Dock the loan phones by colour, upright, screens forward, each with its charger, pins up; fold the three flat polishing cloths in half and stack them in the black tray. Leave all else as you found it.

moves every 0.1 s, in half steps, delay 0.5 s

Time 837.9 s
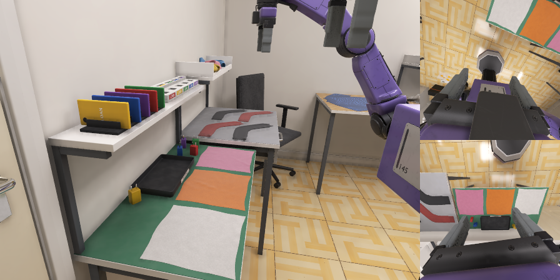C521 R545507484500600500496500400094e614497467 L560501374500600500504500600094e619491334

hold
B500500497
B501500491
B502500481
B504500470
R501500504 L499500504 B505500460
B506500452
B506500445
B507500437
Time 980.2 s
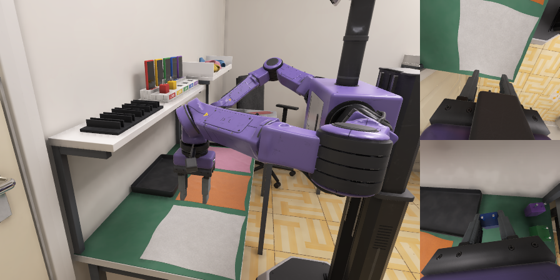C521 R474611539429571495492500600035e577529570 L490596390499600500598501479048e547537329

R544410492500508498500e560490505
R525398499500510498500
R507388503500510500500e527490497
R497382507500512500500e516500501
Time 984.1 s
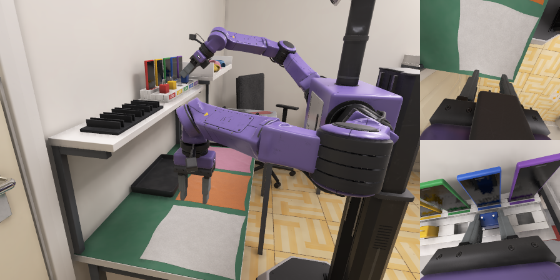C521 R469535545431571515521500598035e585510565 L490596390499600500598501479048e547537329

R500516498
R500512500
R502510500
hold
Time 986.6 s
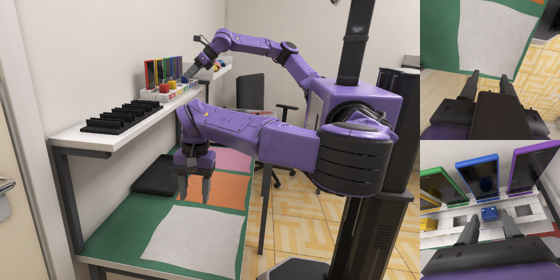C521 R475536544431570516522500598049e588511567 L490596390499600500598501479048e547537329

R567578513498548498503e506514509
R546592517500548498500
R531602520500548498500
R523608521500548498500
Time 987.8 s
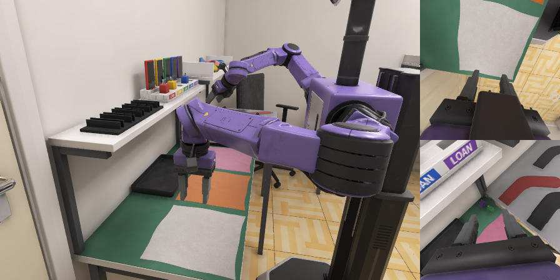C521 R503568550457571556579500561054e593513570 L490596390499600500598501479048e547537329

R515606517500544500500
R503598517500540500500
R489584516500534500500
R468566516500528500500
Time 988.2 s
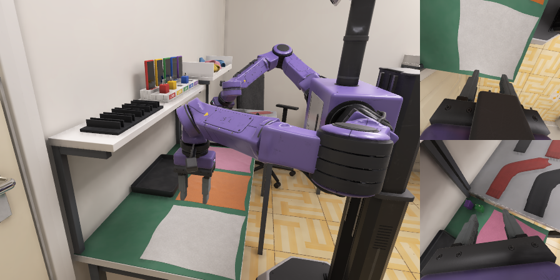C521 R506586553473571565593500538054e582514566 L490596390499600500598501479048e547537329

R450550515500520500500
R434538516498514500500
R426530517498510500500
R419524517500508502500
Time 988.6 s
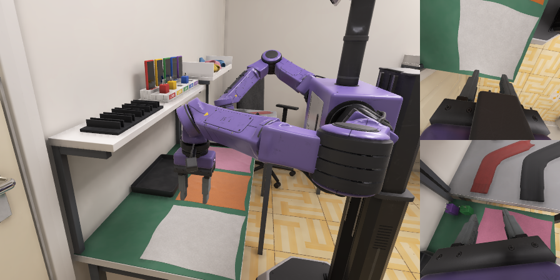C521 R508603556490571570599500513054e571521563 L490596390499600500598501479048e547537329

R419522517500508502500
R424520516500506502500
R434518514500506500500
R449512511
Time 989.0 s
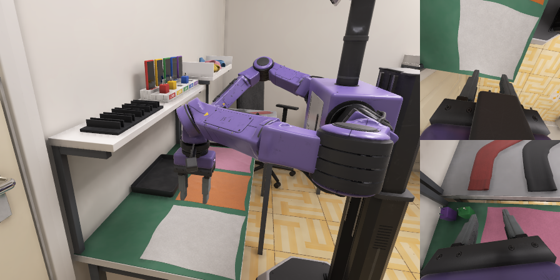C521 R500612559499571571600500501054e561528558 L490596390499600500598501479048e547537329

R464508507
R479502504500500502500
hold
hold
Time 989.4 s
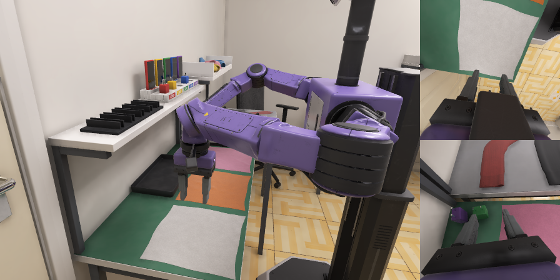C521 R487616562503571571600500496054e553535551 L490596390499600500598501479048e547537329

R500500500
hold
hold
R501502504
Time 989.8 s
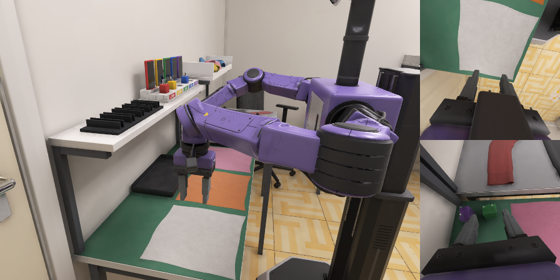C521 R481618563504571571600500494054e549540546 L490596390499600500598501479048e547537329

R500506508500500500497
R501512514
R502518521500498500500
R503524527
R503528529500498500497
R503528529500498500500
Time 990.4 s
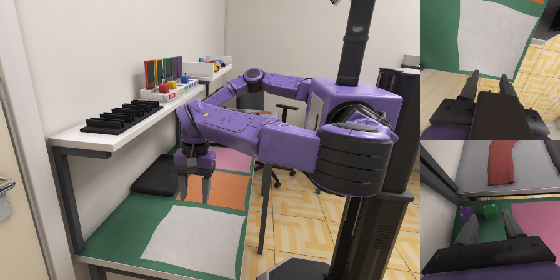C521 R481618563504571570600500494054e549540547 L490596390499600500598501479048e547537329

R503526527
R502520521500498500500
R501514514
R500506508
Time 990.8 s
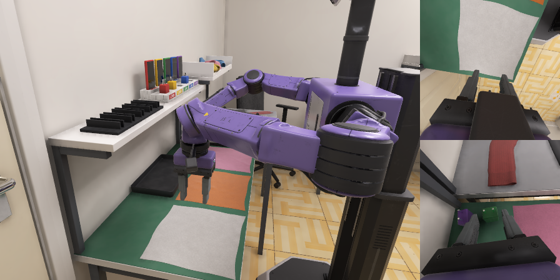C521 R481621567504571570600500495048e550541548 L490596390499600500598501479048e547537329

hold
hold
hold
R500500500500500500460
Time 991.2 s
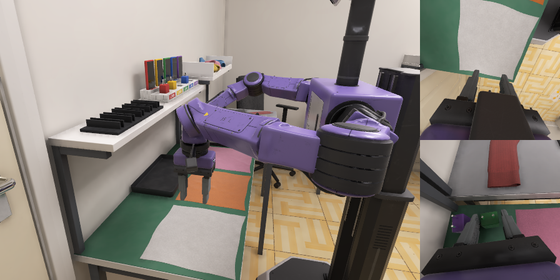C521 R481625571503571571600500496048e551544549 L490596390499600500598501479048e547537329

R500500500500500500460
R500500500500500500460
hold
hold
hold
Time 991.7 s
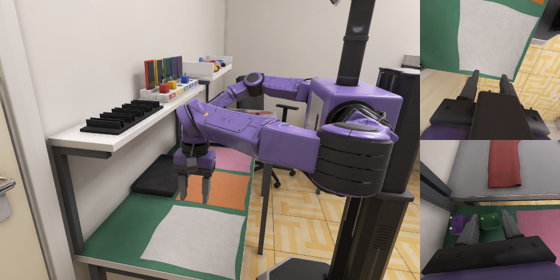C521 R481626572503571571600500496048e551545549 L490596390499600500598501479048e547537329

R502496500
R502492498
R506482499
R513474494500498500500
R528466491500496500500
R546462484500494500500
R566460476500492500500
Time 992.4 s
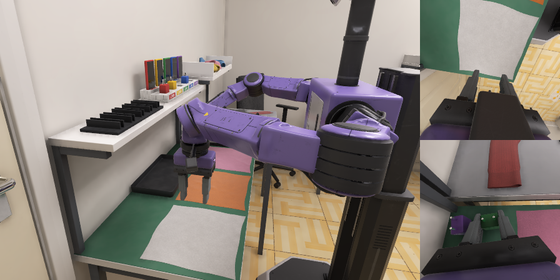C521 R481626572503571571600500496035e551545549 L490596390499600500598501479048e547537329

R583460469500488500500
R593458462500486498500
R593456460500484498500
R577446458500480498500
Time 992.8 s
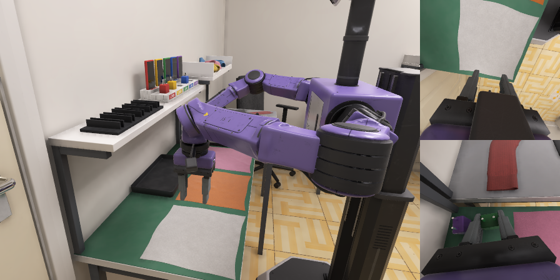C521 R483622571502571571600500497035e553541552 L490596390499600500598501479048e547537329

R559434458500474498500
R532418457500468498500
R508404459500462498500
R490394457500460500500
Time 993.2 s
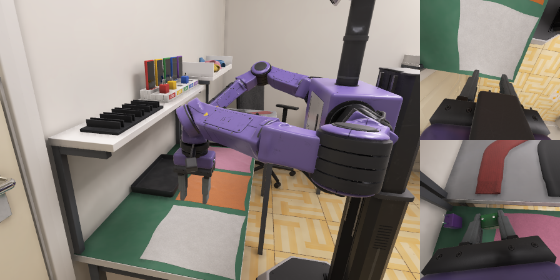C521 R495615566497571571600501504035e561532559 L490596390499600500598501479048e547537329

R481390458500456500500
R478388457500456500500
R476386457502454500500
R476386455502454500500
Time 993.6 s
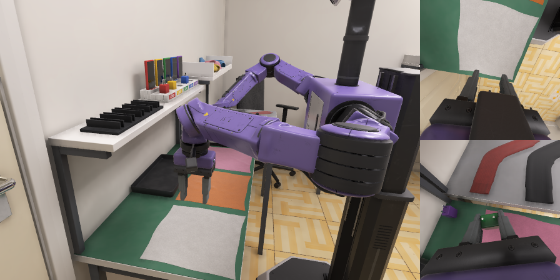C521 R506605559487571569598500518035e571523564 L490596390499600500598501479048e547537329

R476386455500454500500
R476386453500456500500
R478386453500456500500
R478386453500456500500
